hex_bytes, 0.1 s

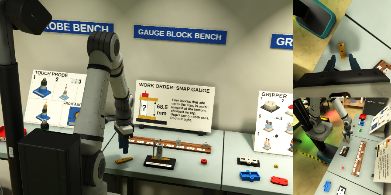R -82 779 1441, 0 100 -1, -42 0 91, 42. Camera 847, 1 35 94, 100 -3 0

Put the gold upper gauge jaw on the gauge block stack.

7FD80585280A7E97C19E4
